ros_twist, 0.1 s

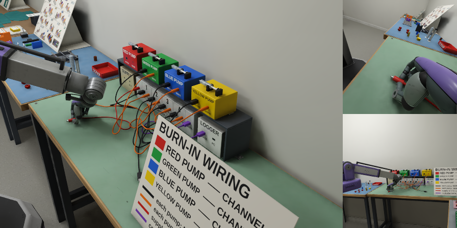R 550 -9 796, -35 -9 -93, -24 97 -1, 0, tips 18 37 103, 19 59 103, 7 32 73, -8 28 67, -16 30 58. Base. Camera 730 -1240 1530, 15 85 -51, 98 -18 -1

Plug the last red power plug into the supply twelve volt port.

twist: {linear: {x: 0.008, y: 0.041, z: 0.057}, angular: {x: 0.06, y: -0.23, z: -0.51}}
gripper: {position: 0.000}
thumb: {thumb_x: 0.000, thumb_y: -0.011, thumb_z: 0.001}
index: {index_x: 0.000, index_y: 0.000, index_z: 0.000}
middle: {middle_x: 0.000, middle_y: 0.000, middle_z: 0.000}
ring: {ring_x: 0.000, ring_y: 0.000, ring_z: 0.000}
little: {little_x: 0.000, little_y: 0.000, little_z: 0.000}
cmd_vel: {linear: {x: 0.000, y: 0.000}, angular: {z: 0.00}}
